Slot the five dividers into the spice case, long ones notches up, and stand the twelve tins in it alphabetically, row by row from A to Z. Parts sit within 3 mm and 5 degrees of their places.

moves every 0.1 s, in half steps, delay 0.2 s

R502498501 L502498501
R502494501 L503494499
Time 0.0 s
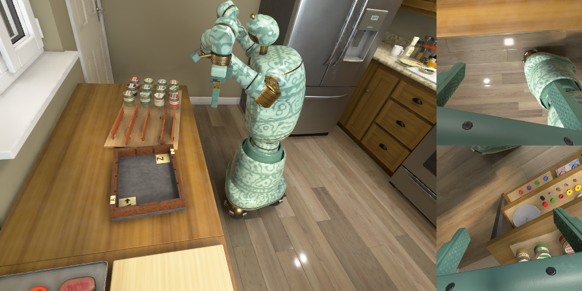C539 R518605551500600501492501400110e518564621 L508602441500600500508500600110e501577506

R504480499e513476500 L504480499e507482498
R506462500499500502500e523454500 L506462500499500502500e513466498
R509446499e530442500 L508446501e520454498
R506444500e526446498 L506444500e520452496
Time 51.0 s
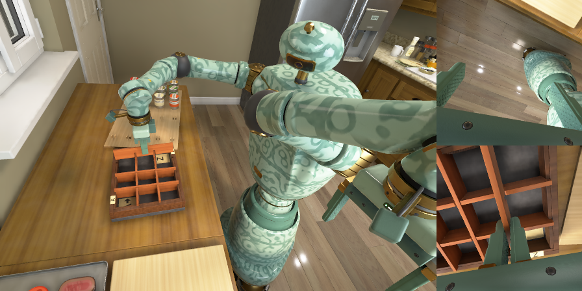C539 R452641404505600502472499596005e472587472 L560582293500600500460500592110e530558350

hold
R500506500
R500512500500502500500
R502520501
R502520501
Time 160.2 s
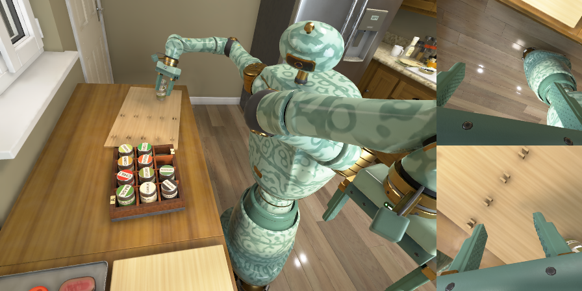C539 R448635510478592469419500559061e529587552 L560582293500600500460500592110e530558350

R478500615502506501500
R478500615
R478504613502504501500
R479508605500504500500
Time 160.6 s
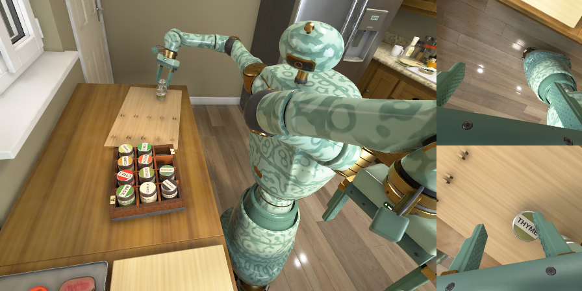C539 R443635534477593470421500561061e528586552 L560582293500600500460500592110e530558350

R486518573
R492524542503502499500
R497518516
hold
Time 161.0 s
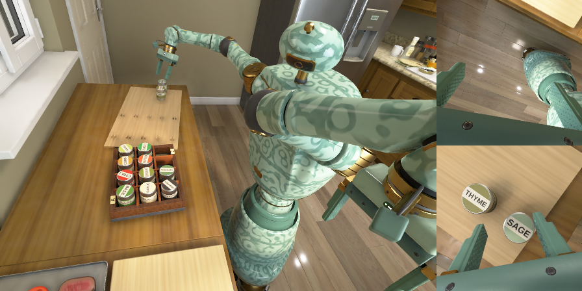C539 R439638553476592470422501562061e522588550 L560582293500600500460500592110e530558350

hold
hold
R500514500
R501528498
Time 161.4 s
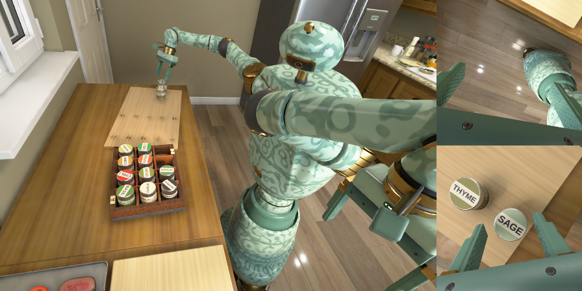C539 R439640554477593471422500563061e522588550 L560582293500600500460500592110e530558350

R501534498
R502532501
R502524501
R500514500499500502460
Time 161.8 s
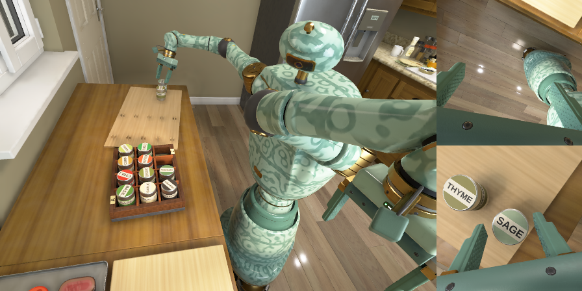C539 R439645554477593471422500563061e521589550 L560582293500600500460500592110e530558350

R500504500499500502460
R502498501500500500460
R502498501500500500490
R500498500500500500490
